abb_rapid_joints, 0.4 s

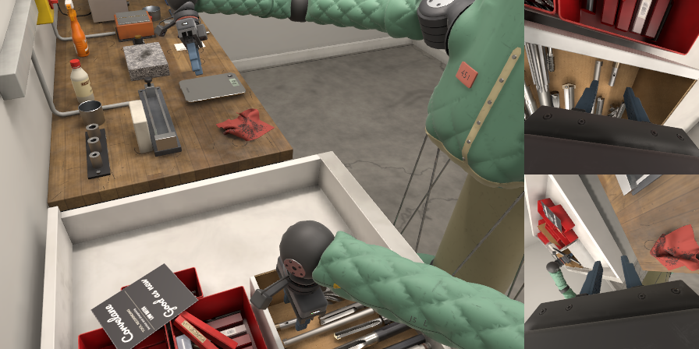R joints 61 68 -48 100 -62 84 -133, 740 -413 237, 2 66 -75, -28 -71 -64, 34. L joints 83 56 -91 110 87 -78 54, 726 264 44, 0 -12 -99, 1 -99 12, 47. Torso joints 683. Camera 932 660 748, -26 -72 -64, -94 34 0
T_ROB_R: MoveAbsJ [61.0,68.2,-48.0,100.2,-62.3,84.2,-133.0], vmax, fine, tool0;
T_ROB_R: g_MoveTo 34.0;
T_ROB_L: MoveAbsJ [82.7,56.5,-91.4,110.5,87.3,-78.5,54.2], vmax, fine, tool0;
T_ROB_L: g_MoveTo 46.6;
Set_torso [682.7];

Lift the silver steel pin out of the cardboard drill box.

T_ROB_R: MoveAbsJ [70.5,60.4,-58.5,96.8,-64.0,85.1,-134.3], vmax, fine, tool0;
T_ROB_L: MoveAbsJ [82.7,56.5,-91.4,110.6,87.3,-78.5,54.3], vmax, fine, tool0;
